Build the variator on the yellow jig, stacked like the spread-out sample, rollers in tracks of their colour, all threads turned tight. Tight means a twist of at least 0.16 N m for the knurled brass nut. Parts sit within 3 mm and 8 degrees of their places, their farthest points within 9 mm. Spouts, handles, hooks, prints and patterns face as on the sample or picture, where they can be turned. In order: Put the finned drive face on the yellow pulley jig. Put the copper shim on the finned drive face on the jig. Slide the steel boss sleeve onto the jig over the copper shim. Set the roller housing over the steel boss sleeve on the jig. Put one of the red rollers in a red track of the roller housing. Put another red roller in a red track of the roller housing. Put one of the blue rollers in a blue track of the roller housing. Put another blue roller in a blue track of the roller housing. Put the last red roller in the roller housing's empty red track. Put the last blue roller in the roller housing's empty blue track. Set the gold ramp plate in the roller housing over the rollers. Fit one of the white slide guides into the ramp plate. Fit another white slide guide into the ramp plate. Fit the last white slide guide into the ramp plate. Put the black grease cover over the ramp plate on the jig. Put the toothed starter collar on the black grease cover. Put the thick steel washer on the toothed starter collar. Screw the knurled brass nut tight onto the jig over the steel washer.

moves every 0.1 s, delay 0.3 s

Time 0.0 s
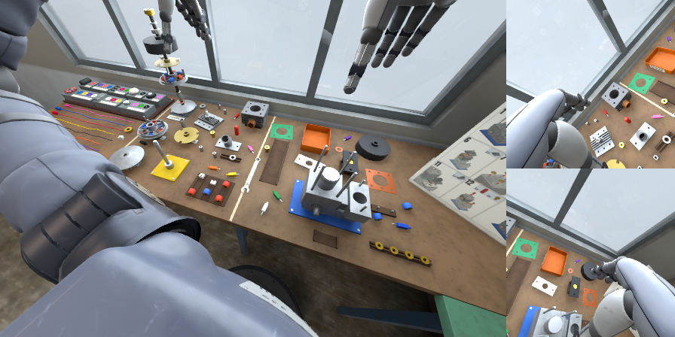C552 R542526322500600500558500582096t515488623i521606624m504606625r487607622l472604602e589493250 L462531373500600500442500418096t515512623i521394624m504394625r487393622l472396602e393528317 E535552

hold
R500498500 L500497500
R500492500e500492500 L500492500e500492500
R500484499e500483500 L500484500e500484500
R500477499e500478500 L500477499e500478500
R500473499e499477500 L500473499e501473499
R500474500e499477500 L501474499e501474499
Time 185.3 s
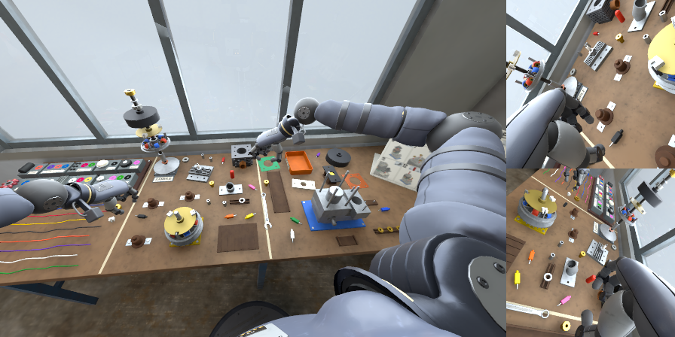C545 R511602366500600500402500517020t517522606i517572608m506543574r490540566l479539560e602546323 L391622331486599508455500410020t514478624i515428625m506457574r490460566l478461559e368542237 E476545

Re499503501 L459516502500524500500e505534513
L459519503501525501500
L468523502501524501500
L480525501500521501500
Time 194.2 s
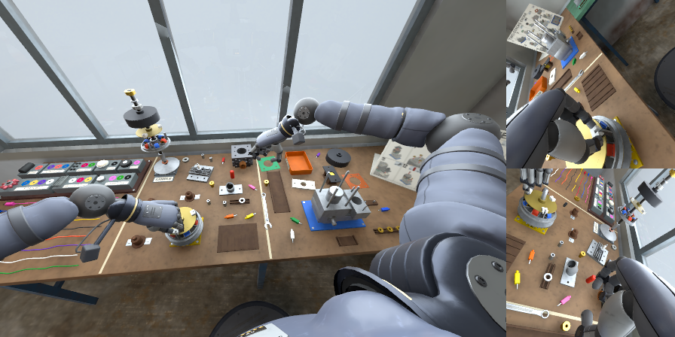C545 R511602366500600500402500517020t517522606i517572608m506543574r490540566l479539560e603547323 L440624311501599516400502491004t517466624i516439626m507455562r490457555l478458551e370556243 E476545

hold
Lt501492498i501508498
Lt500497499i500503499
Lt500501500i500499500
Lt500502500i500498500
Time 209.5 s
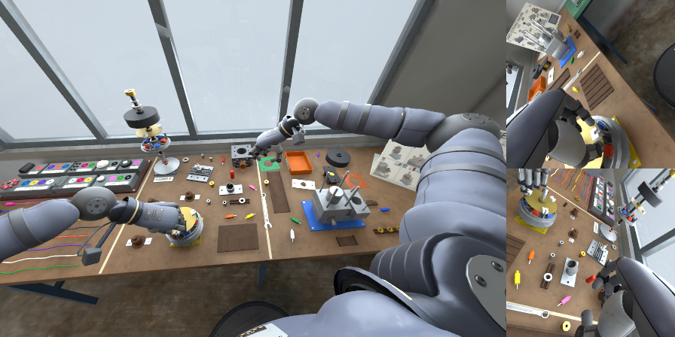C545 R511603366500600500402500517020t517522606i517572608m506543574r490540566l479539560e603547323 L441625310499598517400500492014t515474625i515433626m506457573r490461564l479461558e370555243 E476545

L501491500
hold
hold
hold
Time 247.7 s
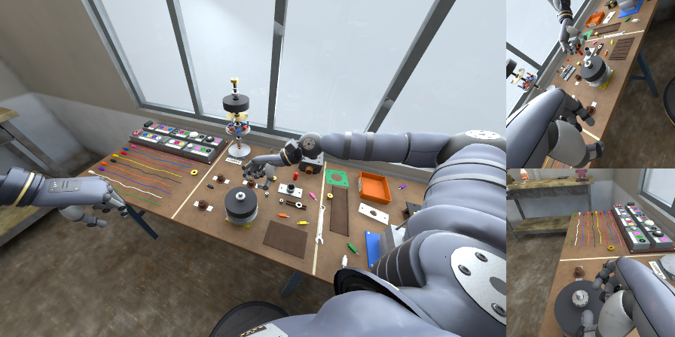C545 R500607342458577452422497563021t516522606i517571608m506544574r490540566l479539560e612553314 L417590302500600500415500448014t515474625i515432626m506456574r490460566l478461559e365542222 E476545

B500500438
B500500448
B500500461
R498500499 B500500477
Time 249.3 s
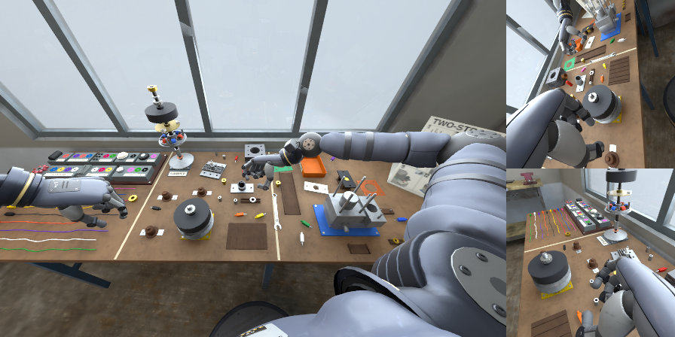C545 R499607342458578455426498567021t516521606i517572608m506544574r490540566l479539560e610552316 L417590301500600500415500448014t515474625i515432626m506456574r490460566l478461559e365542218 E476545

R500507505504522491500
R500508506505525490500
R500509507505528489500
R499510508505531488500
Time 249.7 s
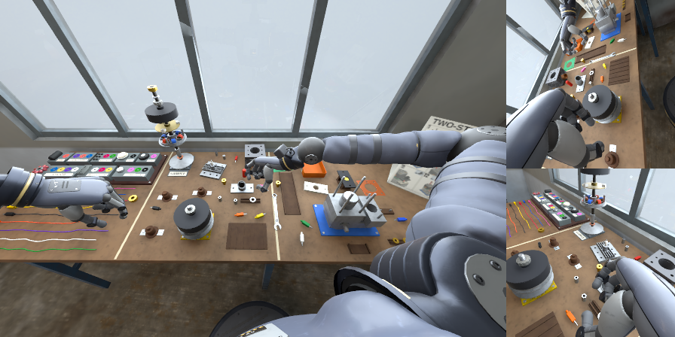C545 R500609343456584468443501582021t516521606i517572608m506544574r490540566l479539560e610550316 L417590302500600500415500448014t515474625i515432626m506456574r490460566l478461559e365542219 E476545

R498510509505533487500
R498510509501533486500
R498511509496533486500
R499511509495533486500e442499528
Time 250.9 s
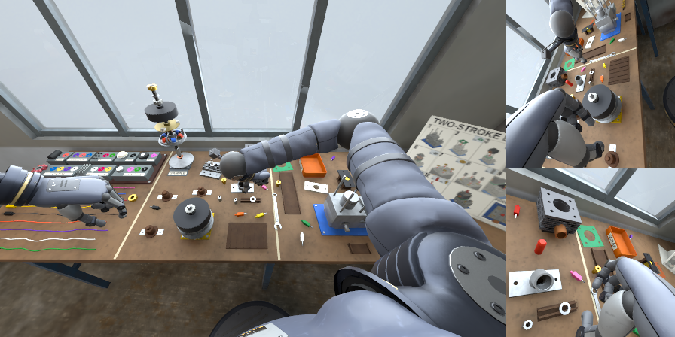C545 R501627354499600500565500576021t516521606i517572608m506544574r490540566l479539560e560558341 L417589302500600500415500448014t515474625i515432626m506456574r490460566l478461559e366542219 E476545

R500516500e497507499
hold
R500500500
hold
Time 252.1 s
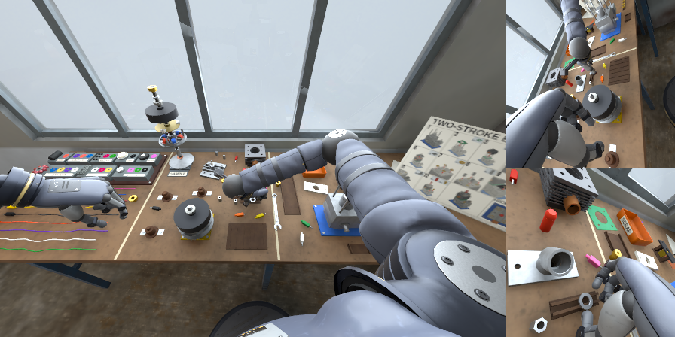C545 R501648354500600500566500575021t516521606i517572608m506544574r490540566l479539560e557568340 L417590302500600500415500448014t515474625i515432626m506456574r490460566l478461559e365542219 E476545

hold
Rt501505500i500495500
hold
Ri501495500
Ri501495500
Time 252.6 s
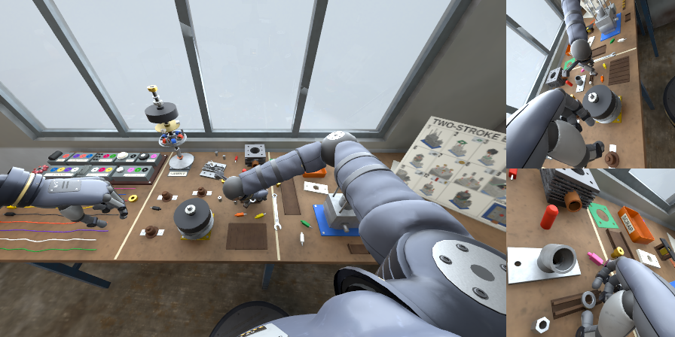C545 R501649354500600500566500575020t516522606i517571608m506544574r490540566l479539560e557569340 L417590302500600500415500448014t515474625i515432626m506456574r490460566l478461559e365542219 E476545

Rt500502500i500495500
Rt500502500i500495500
Rt500503500i500495500
Rt501504500i501495500
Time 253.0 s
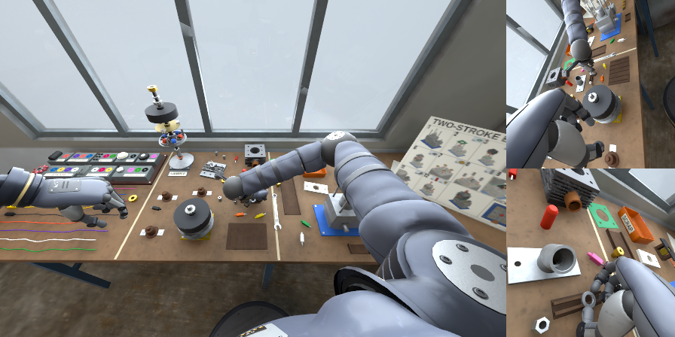C545 R501648354500600500566500575013t517527606i518565608m506544574r490540566l479539560e557569340 L417590302500600500415500448014t515474625i515432626m506456574r490460566l478461559e365542219 E476545

Rt500501499i500498498
Rt500503498i501496497m500500497r500500497l500500497
R500500500l501500497
R500497500t500504498i501494498m500500497r500500497
R500494500m500500497r500500497l501501497
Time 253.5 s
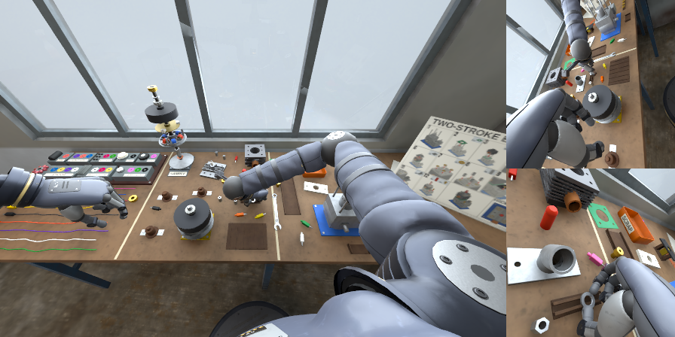C545 R501648355500600500566500575010t517528607i518562608m506544574r490540566l479539560e557569340 L417590302500600500415500448014t515474625i515432626m506456574r490460566l478461559e365542219 E476545

R500491500
R500490500m500500497r500500497l500500498
R500491500m500500497r500500497l500500498
R500493500
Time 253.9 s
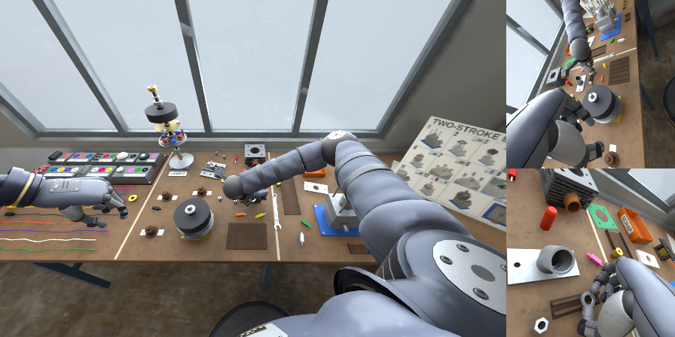C545 R501647354500600500566500575009t518529607i518563609m506544570r491540562l479540555e557568340 L417590302500600500415500448014t515474625i515432626m506456574r490460566l478461559e365542219 E476545

Rm500500497r499501498l500501499
hold
hold
R500494500
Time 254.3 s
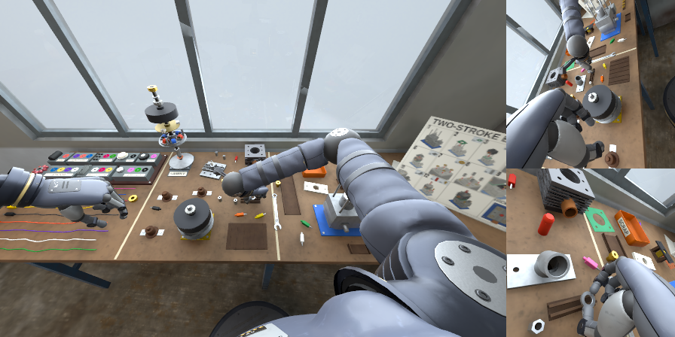C545 R500643355500600500566500575009t518529607i518563609m506544566r491540559l479540553e558566341 L417590302500600500415500448014t515474625i515432626m506456574r490460566l478461559e365542219 E476545

R500486500m500501500r500502499l500501499e501489502
R500474499
R498465498500499500500
R490462495500493500500
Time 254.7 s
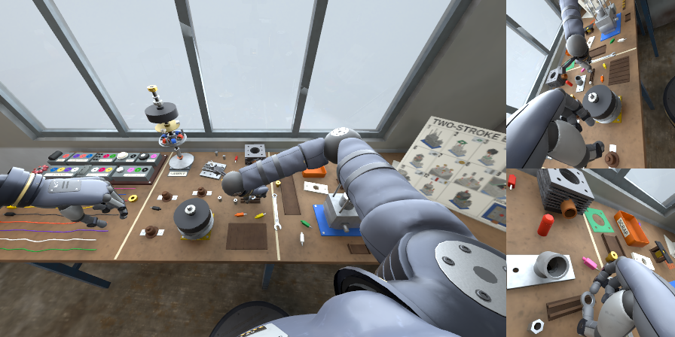C545 R500642354500600500566500575009t518529607i518563609m506544565r490541558l478541553e558566341 L417590301500600500415500448014t515474625i515432626m506456574r490460566l478461559e365542218 E476545

R482464491500485499500
R474473486500476499500e490479502
R468481483500469500500
R465486482500466500500
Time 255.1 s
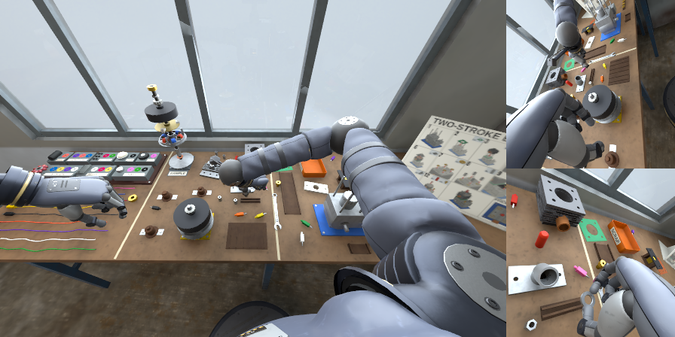C545 R499628354500600500563500578010t518529607i518563609m506545565r490542557l478542552e559558341 L417589302500600500415500448014t515474625i515432626m506456574r490460566l478461559e365542219 E476545

R464488481500466500500
R463488481500466500500
R461488479500466501500e488488500
R459487478499466501500e485487499
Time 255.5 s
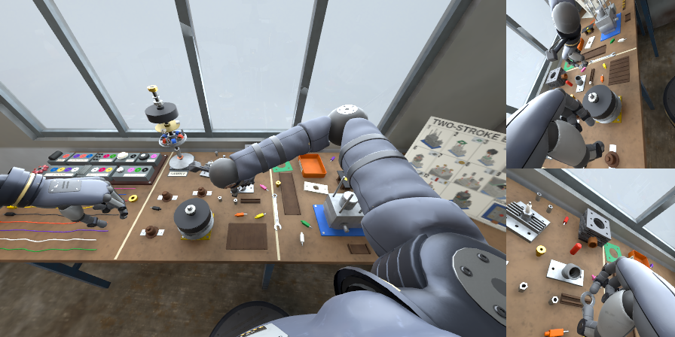C545 R486620347501600500525500597010t518529607i518563609m506545565r490542557l478542552e555552342 L417590302500600500415500448014t515474625i515432626m506456574r490460566l478461559e365542219 E476545

R458486477499466500500e484489499
R457486478500466500500e484491499
R459488479500466501500e484493498
R467496483500468501500
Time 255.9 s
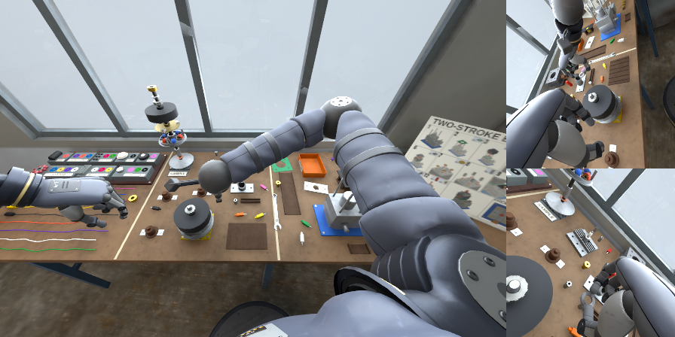C545 R469614338501600500474500597010t518529607i518563609m506545565r490542557l478542552e549547342 L417590301500600500415500448014t515474625i515432626m506456574r490460566l478461559e365542219 E476545

R477505488499473501500
R488512494499482501500
R497512499500491501500
R501508500
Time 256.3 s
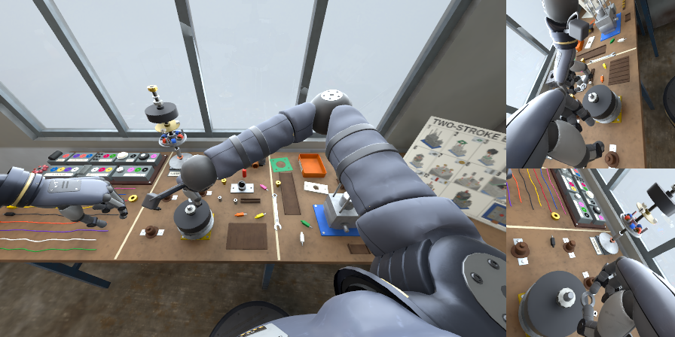C545 R451610328501600501427500569010t518529607i518563609m506545565r490542557l478542552e542545342 L417590302500600500415500448014t515474625i515432626m506456574r490460566l478461559e365542219 E476545

R501503500
hold
hold
hold
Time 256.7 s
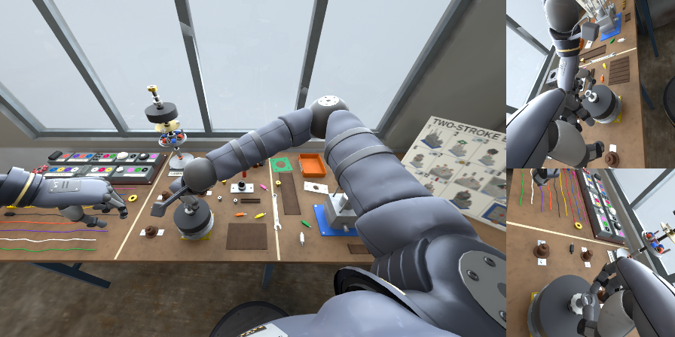C545 R449614327500600501419500559010t518529607i518563609m506545565r490542557l478542552e542547342 L417590301500600500415500448014t515474625i515432626m506456574r490460566l478461559e365542218 E476545

R500504501499500501500
R500507501
R500510501
R500511500t498503498i501493496
R500510500
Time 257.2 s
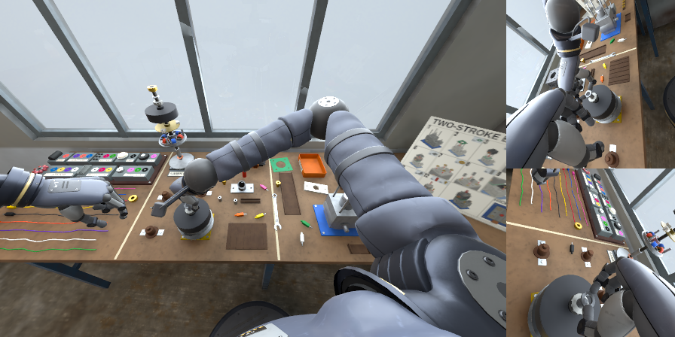C545 R449615327499600500419499559010t518529607i518563609m506545565r490542557l478542552e543548342 L417590302500600500415500448014t515474625i515432626m506456574r490460566l478461559e365542219 E476545

R500507500e499503500
R500504500e499500500
Re499498500
hold
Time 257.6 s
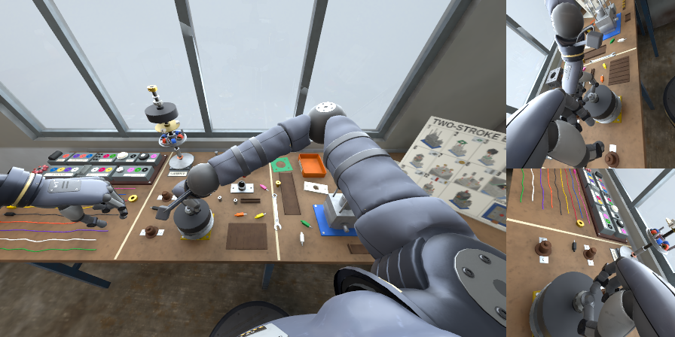C545 R449620328499600500419499559010t517529607i518563609m506545565r490542557l478542552e543551342 L417590302500600500415500448014t515474625i515432626m506456574r490460566l478461559e365542219 E476545

hold
Rt500502499i501495498
Rt500501499i500498499
Rt500499500i500501500
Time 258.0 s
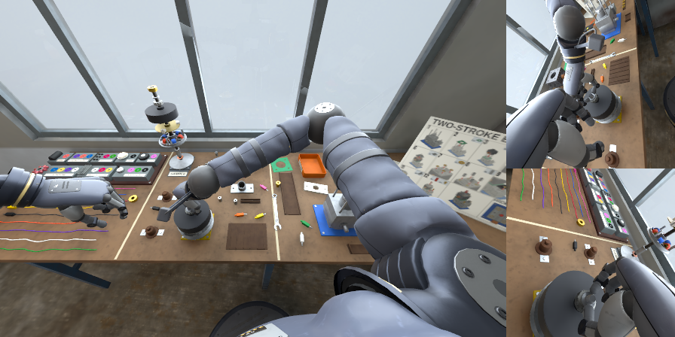C545 R449620328499600500419499559010t517529607i518563609m506545565r490542557l478542552e542551342 L417590302500600500415500448014t515474625i515432626m506456574r490460566l478461559e365542219 E476545

Rt500498500i500502500
Rt500496501i500504500
Rt499492500i499510499m500499504r500500502l500499501
Rt500494499i499508499m500500506r500500504l501497503
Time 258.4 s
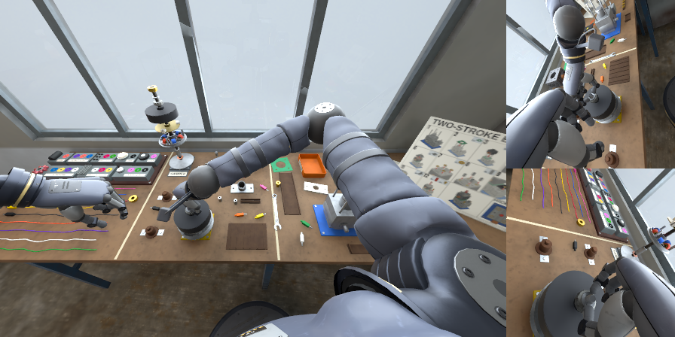C545 R449620328499600500419499559011t517528607i518563609m506545565r490542557l478542552e542551342 L417590302500600500415500448014t515474625i515432626m506456574r490460566l478461559e365542219 E476545

Rt500497499m500499507r500499504l501498504
Rm500500505r500500504
Rr500500502l500500502
Rm500500502r500500502l500500502
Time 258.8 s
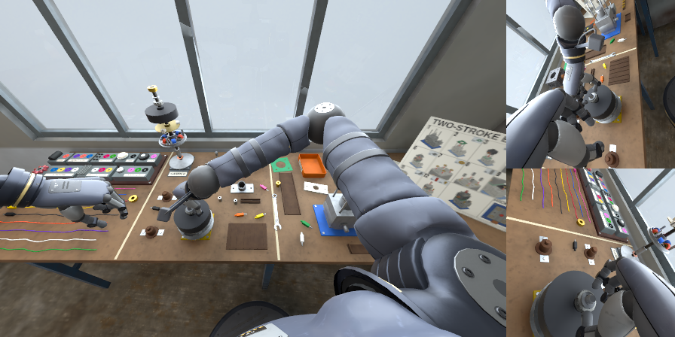C545 R449620328499600500419499559022t516521607i517572608m506544571r490542561l479539555e542551342 L417590302500600500415500448014t515474625i515432626m506456574r490460566l478461559e365542219 E476545

R501495500r500500502
R501490500l500500502
R500487500r500499501
R500488500r500499501l501500502
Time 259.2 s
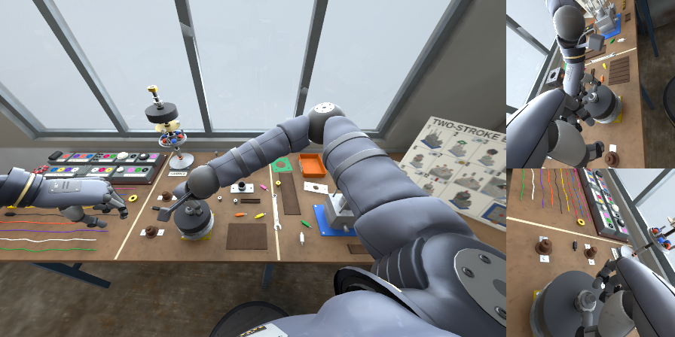C545 R449620327499600500419499559022t517521607i517573608m506544574r490542564l478539557e543550342 L417590302500600500415500448014t515474625i515432626m506456574r490460566l478461559e365542219 E476545

R500492500
Rr500499501
hold
hold
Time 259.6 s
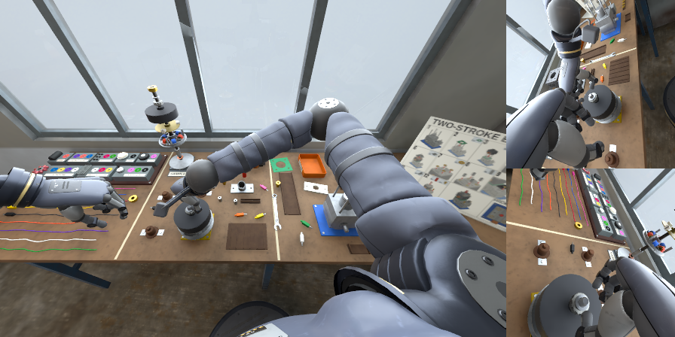C545 R449615328499600500419499559022t517521607i517573608m506543574r490541565l479539560e543548342 L417590302500600500415500448014t515474625i515432626m506456574r490460566l478461559e365542219 E476545

Lt500501500i500498500
Lt500509501i500489502m499499511
Lt500523502i503476502m499490532
Lt500532499i506469499m499462546
Lt500528497i505477497m501441536
Li506487497m501456516
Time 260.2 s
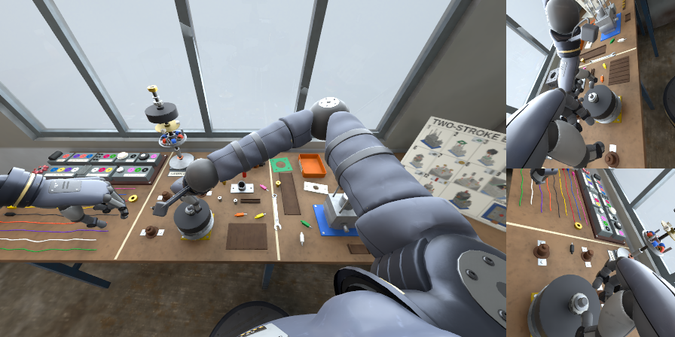C545 R449615328499600500419499559022t517521607i517573608m506543574r490540566l479539560e543548342 L417590302500600500415500448024t515479625i515424627m506457582r490460566l478461559e365542219 E476545

Lm501474501
Li502497499m501490499
Lm500494500
hold
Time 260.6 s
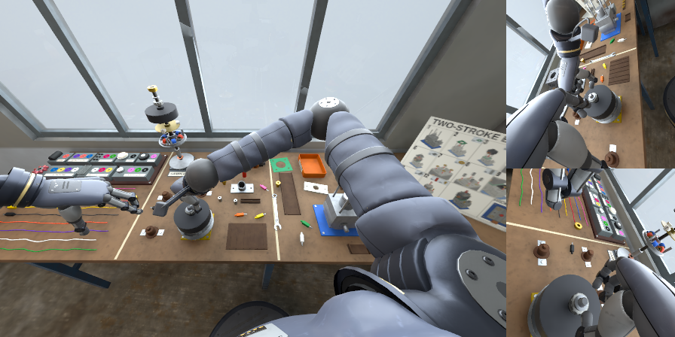C545 R449615328499600500419499559022t517521607i517573608m506543574r490540566l479539560e543548342 L417590302500600500415500448094t515510624i522397625m506404626r490460566l478461559e365542219 E476545

R501498502 L499500502500499500500t500493501i500509501m500510500
R501494507 L496501505500498500500t500489501i500512501m500512500
R503490518 L491506511500495500500t500486501i500512500m500512500
R506487532 L485514519500492500500t500488500i500510499m500512500
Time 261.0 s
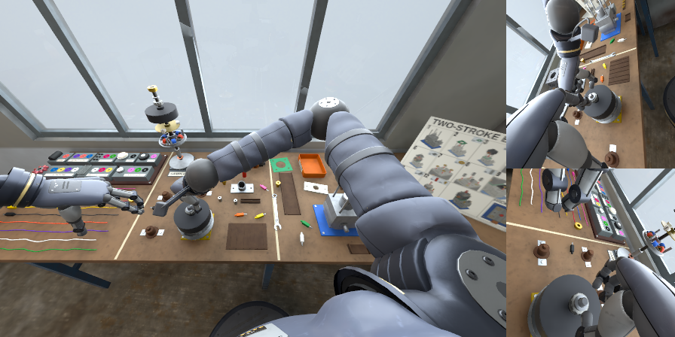C545 R449615328499600500419499559022t517521607i517573608m506543574r490540566l479539560e543548342 L417590302500600500415500448096t515512623i524395625m506393625r490460566l478461559e365542219 E476545

R508484543e518487499 L479521527501490499500t500489500i500511500m500512500
R510482549 L475525532501488499500t500487500i500512500m500512500
R510482550500500499500 L473527534501487500500t500498500i500501500m500501500
R509483547 L472528534501487500500t500495500i500502500m500502500r500500499l500500499e503505521
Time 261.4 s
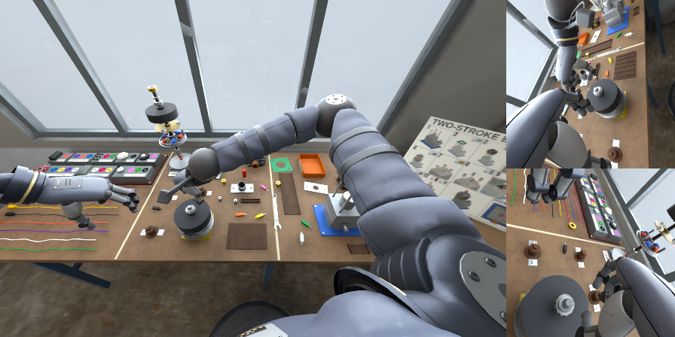C545 R451610338499600500419499559022t517521607i517573608m506543574r490540566l479539560e549544342 L412594308500600500420500440068t515495624i523412625m506411625r490460566l478461559e365544222 E476545

R507488537 L472528534501488500500t500499500i500504500m500504500r499500500l501500500
R505494523 L472527534501488500500t500496500i500505500
R502499511 L472528534501487500500t500501500i500501500m500501500r500500501l500500501
R500500504 L472527535501487500500t500495500i500502500m500502500r500500499l500500499
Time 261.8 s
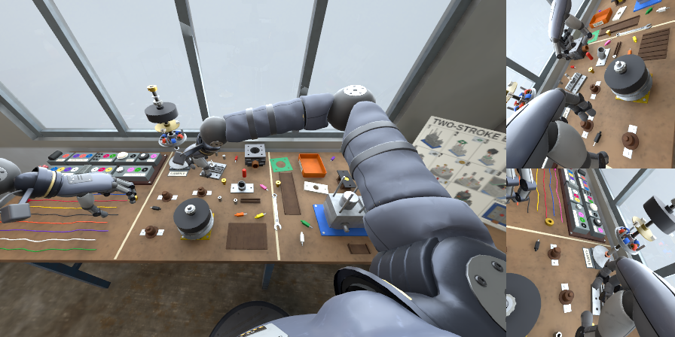C545 R454603358500600499419500559022t517521607i517573608m506543574r490540566l479539560e555541341 L400606322501600500432501427054t515487625i524419625m506418625r490460565l478461559e366547231 E476545

L472527535502488500500t500497500i500501500m500502500r501500500l500501500e509514527
R500500500 L473527535502489500500i500502500e512513529
L473527535501488500500r500500501l500500501e514517531
L473528535501488501500e518520533
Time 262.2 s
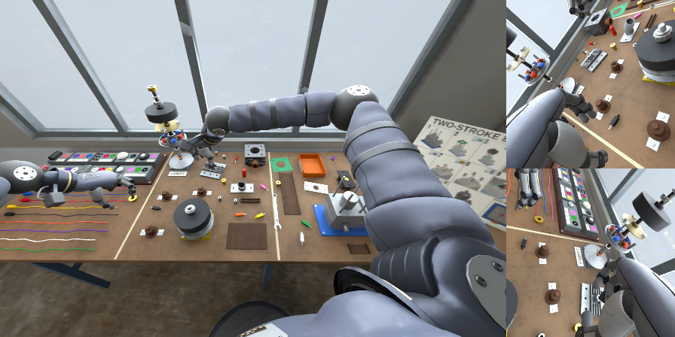C545 R455602363500600499419500559022t517521607i517573608m506543574r490540566l479539560e555541341 L388618337502600501447502415046t515484625i523423625m506422625r490460565l479461559e370553242 E476545

L476530529501489501500
L483530522501489500500i500499500
L490529512501492500500
L496520505
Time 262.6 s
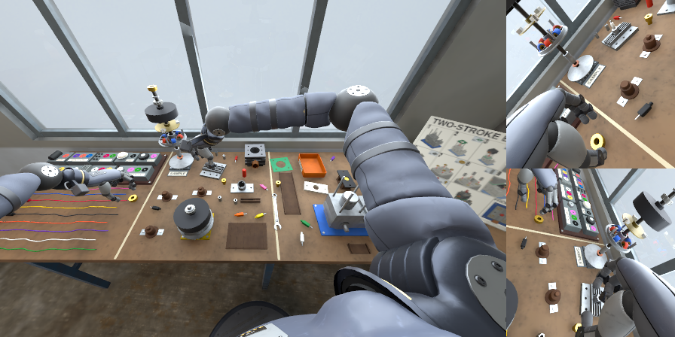C545 R455602363500600499419500559022t517521607i517573608m506543574r490540566l479539560e555541341 L378628350502600502460503408044t515483625i523424625m506423625r490460566l478461560e375559253 E476545

L499511501
L500505500
hold
hold
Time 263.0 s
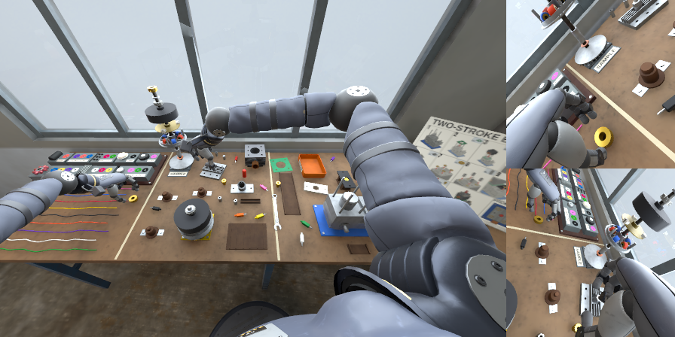C545 R455603363500600500419500559022t517521607i517573608m506543574r490540566l479539560e555541341 L373641356502600503470504405044t515483625i524423625m506423625r490460566l478461560e381569260 E476545

L501505500500499500500
L501510500
L501512500
L501511500
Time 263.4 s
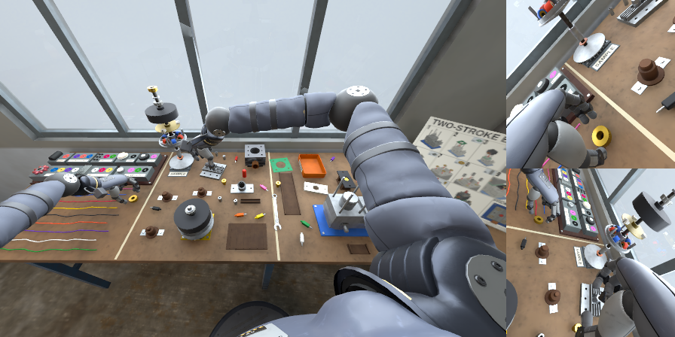C545 R455603363500600500419500559022t517521607i517573608m506543574r490540566l479539560e555541341 L372642357501600504471504405044t515483625i524423625m506423625r490460566l478461560e381569260 E476545

hold
L500502500
hold
hold
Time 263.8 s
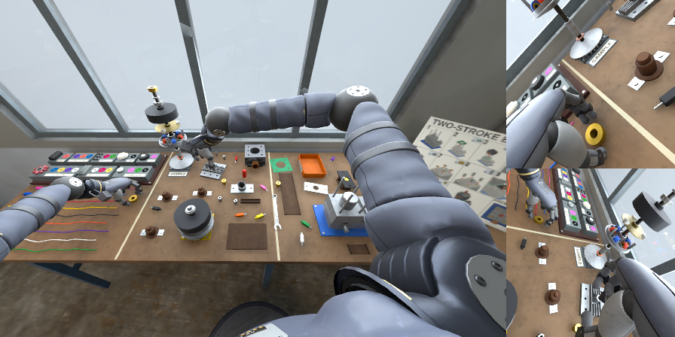C545 R455603363500600500419500559022t517521607i517573608m506543574r490540566l479539560e555541341 L373647357501600504471504404044t515483625i524423625m506423625r490460566l478461560e383573261 E476545

Lt500495500i500504500m500504500
Li500505500m500505500
Lt500495500i500505500m500505500
Lt500495500i500505500m500505500
Lt500495500i500505500m500505500
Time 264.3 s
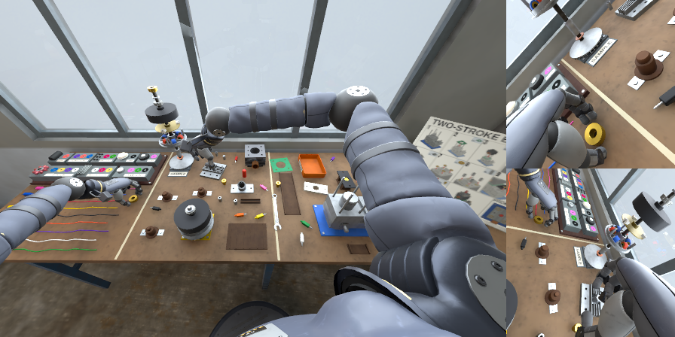C545 R455603363500600500419500559022t517521607i517573608m506543574r490540566l479539560e555541341 L373647357501600504471504404040t515481625i524426626m506426625r490460566l478461560e383573261 E476545

Lt500495500i500505500m500505500
Lt500495500i500505500m500505500
Lt500498500i500501500m500501500
Lt500492498i500503499m500503499r500500499l501500499
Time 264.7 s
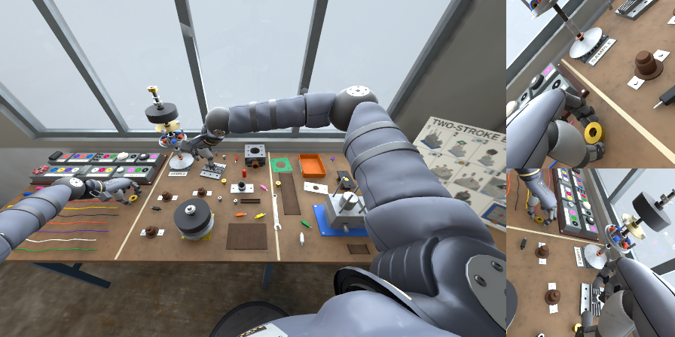C545 R455603363500600500419500559022t517521607i517573608m506543574r490540566l479539560e555541341 L373647357501600504471504404028t515475625i524432626m506432626r490460566l478461560e383573261 E476545

Lt501485496i499506498m500506497r500500497l501500497
L500499500t501481494i499509497m500508496
L500493500r500500497l501500497
L502486499500499501500i499510498m500509497r500500497l501500497
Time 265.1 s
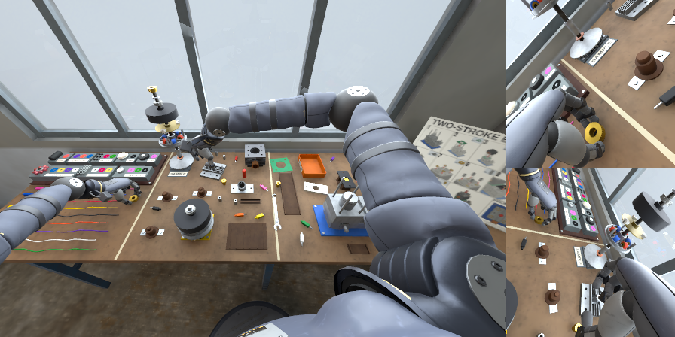C545 R455603363500600500419500559022t517521607i517573608m506543574r490540566l479539560e555541341 L373647357501600504471504404026t515474625i524433626m506433626r490460566l479461559e383573261 E476545

L512477495500497501500t502482495r500500497e484475488
L524472491500495500500r500500497l500500498e482462483
L536472486500494500500
L545475483500493500500r500499497l500500498
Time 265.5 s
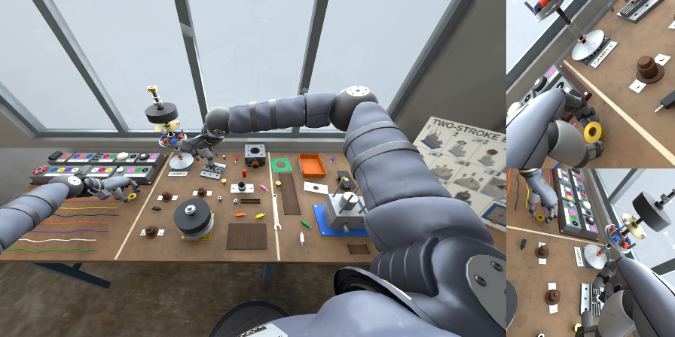C545 R455602363500600499419500559022t517521607i517573608m506543574r490540566l479539560e555541341 L375641356500600504473504404024t515472624i524434626m506433625r490460561l479461555e380567258 E476545

L548479481500493499500
L546480481500494499500e500463496
L546480481499494499500t503482495r499499499l500499499e498480492
L547479481499493499500e496494491
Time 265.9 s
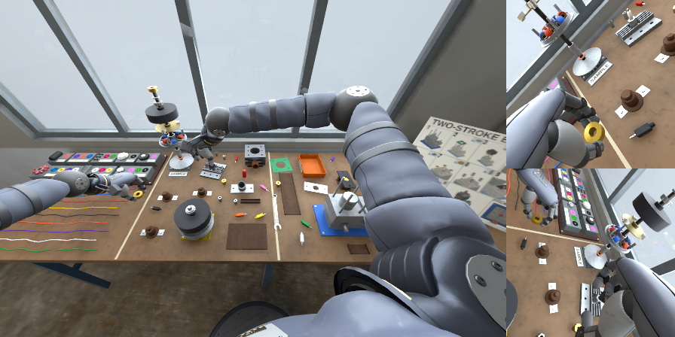C545 R455603363500600500419500559022t517521607i517573608m506543574r490540566l479539560e555541342 L392631349500600505483504402024t515473624i525434626m506433625r491460558l479461553e375547254 E476545

L547477482500493499500e498496495
L547477482500493499500i498510497r500499499l500499499e501494500
L548477482500493500500e505491506
L549478482500493500500e508490511
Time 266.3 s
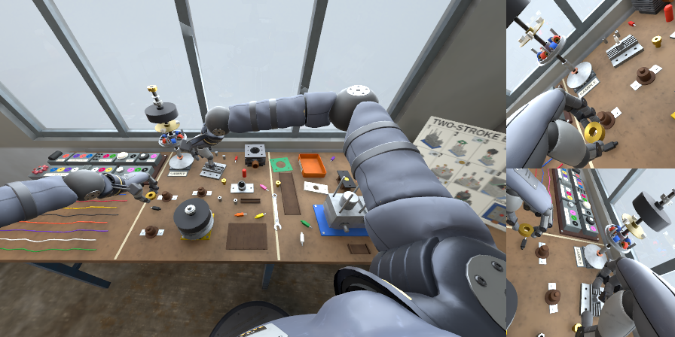C545 R455602363500600499419500559022t517521607i517573608m506543574r490540566l479539560e555541341 L412621341500600504492504400024t516473624i525434626m506434625r490459557l479460552e374541251 E476545

L548478482499493500500r500499499l500499499e510490515
L547478482499493499500e514488519
L544484483500493499500e516489521
L539493484500493500500
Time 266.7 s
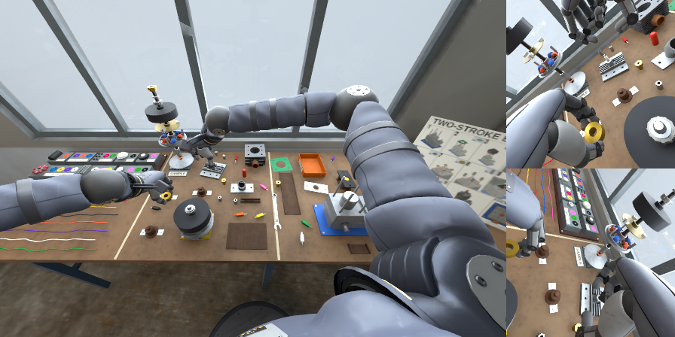C545 R455602363500600500419500559022t517521607i517573608m506543574r490540566l479539560e555541341 L433611333499600504502504400024t516473624i524434626m506434625r490458556l478459551e377537255 E476545

L526503490499495500500
L510511496
L501510499
hold
